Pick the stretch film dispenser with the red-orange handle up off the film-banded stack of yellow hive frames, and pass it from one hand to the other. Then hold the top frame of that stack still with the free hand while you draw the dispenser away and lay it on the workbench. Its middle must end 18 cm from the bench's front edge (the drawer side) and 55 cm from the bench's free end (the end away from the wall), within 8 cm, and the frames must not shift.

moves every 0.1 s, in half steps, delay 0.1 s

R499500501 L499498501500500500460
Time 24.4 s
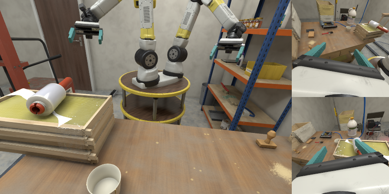C528 R432515412521537409403496476110e494447478 L598532429449547428421506561110e582449529

R494502497504500498500 L487496499500500500460
R488506492508498497500 L470494494500498500460
R481512482515496495500 L444490487500496500500
R473518476522496493500 L421484479501496501471
R465526468528496490500 L404480474503496503500
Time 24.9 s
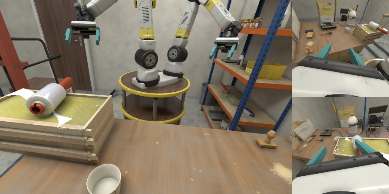C528 R428518408524546415403502474110e489447476 L587530426450547427419505559060e577448533

R457532458534496490500 L391478471503494503500
R453536451535496491500 L384478470502492504500
R453538448534498493500 L383478468502492507500
R454542447531500493500 L383478468502492510500
R455544445527502495500 L384478470503492511500
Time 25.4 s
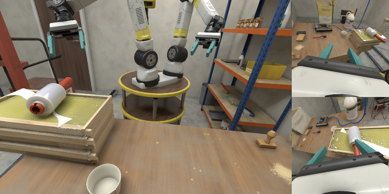C528 R418527395531567432405517474110e477450467 L559525417452547426416500554060e569448539

R457544444520504499500 L384478470505492513500
R459544444516506501500 L383478468506492514500
R465542449510508501500 L383480468509492517500
R471538455503510503500 L383480468509492519500
R476532464500510503500 L384480470512492519500
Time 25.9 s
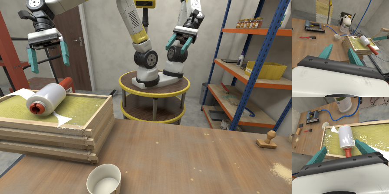C528 R406541378528576442404522482110e462458452 L523520406452545425413483546060e569447534

R483524471497508503500 L384482470515492519500
R488516481497506503500 L383484468516494521500
R493510490499504501500 L384488470519494520500
R496504496 L408494476518496516500e526514407
L444492484512498511500e550520419
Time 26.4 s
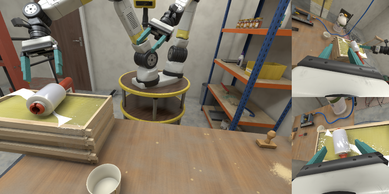C528 R403545372525576440403521487110e459460449 L493518397448549430415462536060e572448512

R503498503 L471486490507498507500e548520438
R502498504 L473488494506498505500e529518451
L470492494506498505500e517514455
L473494494506498505500e508514461
L477496495504500504500e504512469
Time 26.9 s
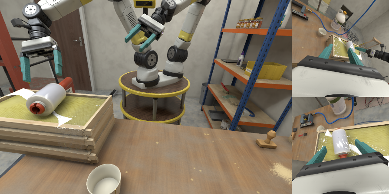C528 R403546372525576440403521487110e459460449 L485516394447551432417454531060e580453499

L487498499503500503500e502508480
Le501504493
hold
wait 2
L500498503
R502496504 L500496506
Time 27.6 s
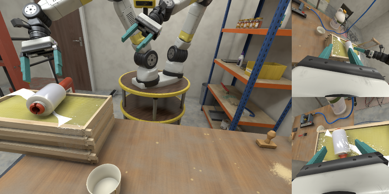C528 R403545372525576440403521487110e459460449 L483516394446551433417453531060e581454497

R500496506
hold
hold
hold
R505510494
R511526483
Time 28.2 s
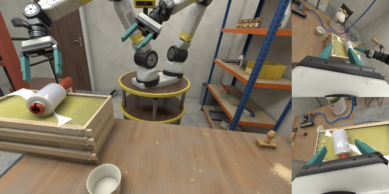C528 R403545373525576440403521487110e459460449 L483515394446552433417453530060e581454497

R516538471
R517546464497500500500
R518550462e484516482
R518548465
R516542468
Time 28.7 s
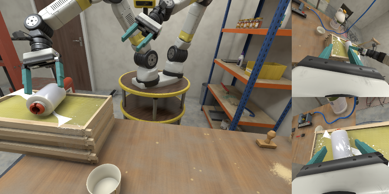C528 R407558363525576440403521486110e456464444 L483515394446551433417453531060e581454497

R513536471
R509528481
R507518487
R505508494
hold
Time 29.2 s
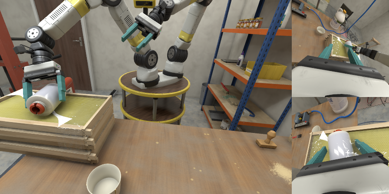C528 R410566357525576439403521486110e454467440 L483515394446551433417453531060e581454497

R500498503
R500498503500500500460
R500498503500500500460
R500498503500500500460
hold
R500498503500500500460
R500498503500500500460
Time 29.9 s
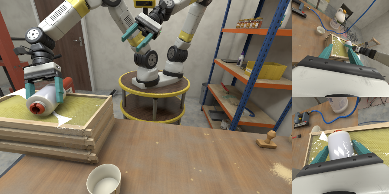C528 R410566356525576440403521487082e454467440 L483515394446551433417453531060e581454497

R500498503500500500490
R500498503499500501490
R500498503499500501490
hold
R500498503500500500500
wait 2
R500478503500504497500 L490502499
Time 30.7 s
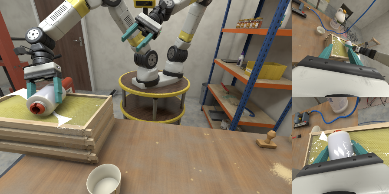C528 R410566356525576439403521487082e454467440 L483515394446551433417453531060e581454497

R501456501500508492500 L476506494
R506430497499514483500 L463510487
R514418494499518477500 L452514481
R526428486496522475500 L441518476
R536448479495522473500 L434520475
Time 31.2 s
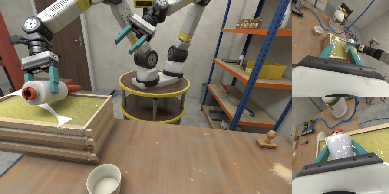C528 R412552355527572436406534499081e459462444 L473519389446552433417453531060e573456487

R541462476496522472500 L432522473
R541468476496524472500 L432522473499500501500
R544474475496524472500 L434520475
R544474475496524472500 L438518476
R539478479497520473500 L448514480
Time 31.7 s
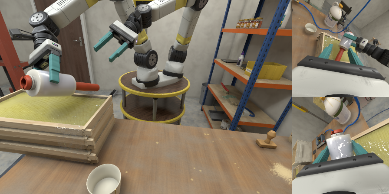C528 R424544347529562427420558517081e464459447 L455525381446551433417453531060e561464471

R533480482498516479500 L461510486
R521484489499512486500 L473506491
R513488495500508492500 L483502495
R507494501
hold
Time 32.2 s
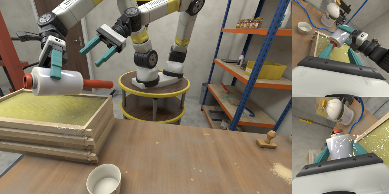C528 R430541343528557422432569526081e467457448 L446528377446551433417453531060e556468466

R502494504499500499500
L500498503
R499496504
L501500501497500500500e505506491
L507502498494504503500
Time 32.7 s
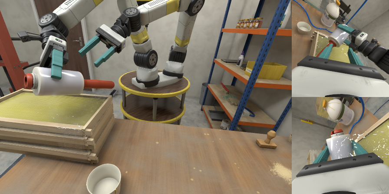C528 R430541343528556422432569525081e467457448 L446528377446551433417453531060e556468466

R502496504501500499500 L511510497492510506500
L518522492486516506500
L522530488483522509500
L525532488481524512500
L526530486477526514500
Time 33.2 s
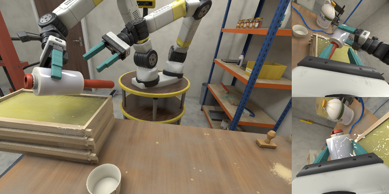C528 R430541343528556422433569526081e467457448 L450534374434540436425453547060e571480455

L525526488477526514500
L521526486479522514500
L495530485486516509500
L470532483493508505500
L454532485
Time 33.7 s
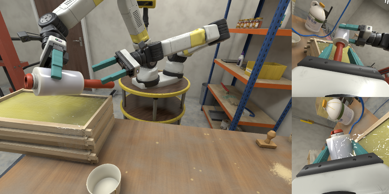C528 R430541343528556422433569526081e467457448 L453542369420524444440456567060e585508440

L457530485499500501500
L467522489
L479514494
L490506499
hold
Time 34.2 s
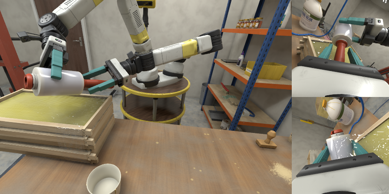C528 R430541343528556422433569526081e467457448 L444549365420523445441456567060e578515436

hold
L502498504500500500460
L500498503500500500460
L500498503500500500460
hold
L500498503500500500460
L500498503500500500468
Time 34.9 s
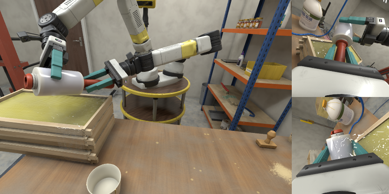C528 R430541343528556422433569526081e467457448 L444549365420523445441456567031e578515436

L500498503
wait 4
R500498503500500500529
hold
hold
hold
L500490503496500502500
L500494503
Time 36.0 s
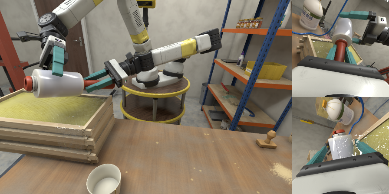C528 R430541343528556422433569526110e467457448 L444549365420524445440455567031e577513436

R498492511
R494482527
R486466547
R479454565
R468454576499498504500
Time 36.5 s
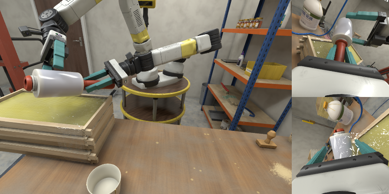C528 R428536350528556422433569526110e468456451 L444549365420524445441456567031e578513436

R458466584499498510500
R445490583499496518500
R438520573498494528500
R436540566496494534460
R440544565496494537460
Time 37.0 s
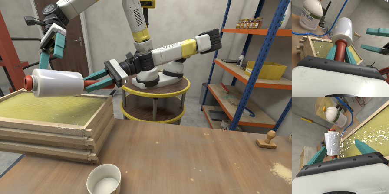C528 R412535372519559422419554521110e470453458 L444549365420524445441456567031e578513436

R452542564497494536460
R463542561497496536500
R473550556496496537460
R486558547496494537475
R502570537497494536500
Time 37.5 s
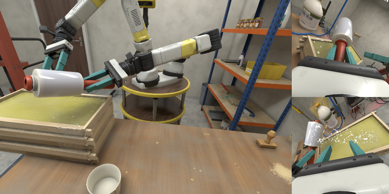C528 R402549386502560420404524515070e468454459 L444549365420524445441456567031e578513436

R515580525499496534500
R521576519498496528500e477510492
R518560513499496521500
R510540509499498513500
R506526503
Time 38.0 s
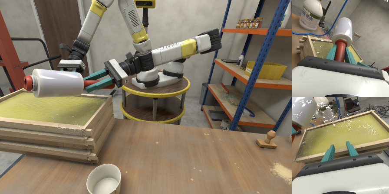C528 R406567390491557418401502512045e462456457 L444549365420524445441456567031e578513436

R501514501
R502506504
R502506504
hold
hold
L518500498497496500500
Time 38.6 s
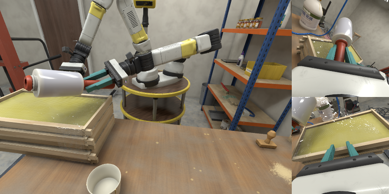C528 R406568390491556418401501512045e461457456 L444549365420524445441456567031e577513436

L541506494498492496500
L565512489498486490500
L581516482499482486500
L593520479501480484500
L601524479499480483500e524452530
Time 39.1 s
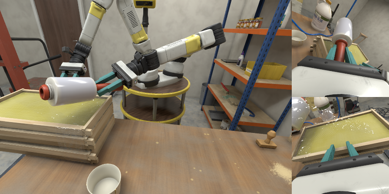C528 R406568390491556418401501512045e461457456 L459553362430533437429461559031e584502442

L602528477499478483500e521458530
L600528480499478483500
L601530479499478483500
L600534480499480483500
L600536480499478483500
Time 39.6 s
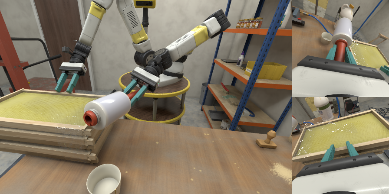C528 R406568390491556418401501512045e461457456 L487563356451545425413474542031e587491449

L598536482499478483500
L597538483499480483500
L600540480499478483500
L597540483499480483500
L597540483499480483500
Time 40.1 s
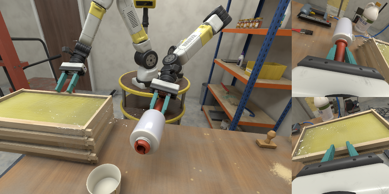C528 R406568390491556418401501512045e461457456 L515575351475554419403489522031e588489452

L580544487498484485500
L563552490498486487500
L538560494498490493500e502538474
L514562499
L503554503
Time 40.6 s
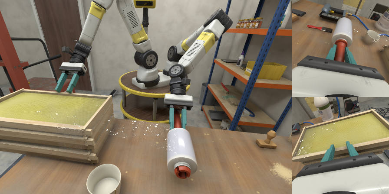C528 R406568390491556418401501512045e461457456 L532590347492557418400500510031e589496447

L500542503
L500526503
L500516503
hold
hold
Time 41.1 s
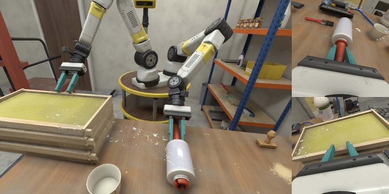C528 R406568390491556418401501512045e461457456 L532599347491556418401500510031e590503443

L500500503
hold
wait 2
L500500503499500499540
L500500503499500499540
L500500503500500500540
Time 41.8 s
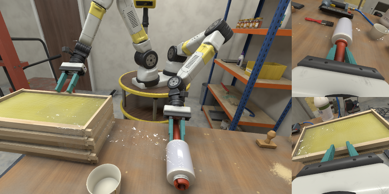C528 R406568390491556418401501512045e461457456 L532599347492556418401500510035e590503443

L500500503500500500540
hold
hold
R500498506501500501540 L502490507499500501535
R499482510501500501540 L502478515
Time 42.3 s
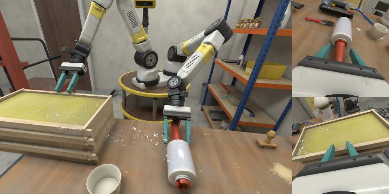C528 R406568391491557418401501512045e461457457 L532599348491557418401500510095e590502444

R495458517501500499540 L504460525
R492438523501500499540 L503444535
R491430524500500500540 L505434542
R491434522500500500525 L506428546
R492446517 L506430544
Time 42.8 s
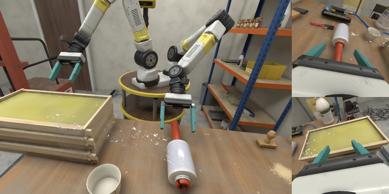C528 R404553395491557419401501512085e471452464 L533584357491556418401500510109e592489453

R496460513 L503440538
R498478509 L501454528
R497490506 L502470521
L502484513
L502492507
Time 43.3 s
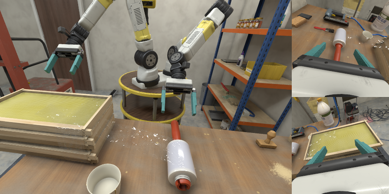C528 R403547397491557419401501512110e474451466 L533574364491556418401500510109e592479462

hold
hold
hold
hold
hold
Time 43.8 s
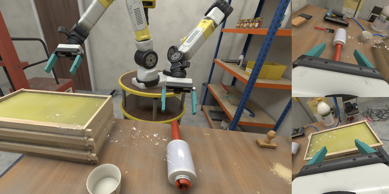C528 R403547397491557419401501512110e474451466 L533574364491556418401500510109e592479462

hold
hold
hold
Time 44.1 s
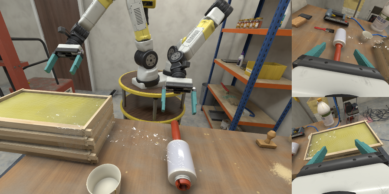C528 R403547397491557419401501512110e474451466 L533574364491556418401500510109e592479462

hold
hold
hold
hold
hold
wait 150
done
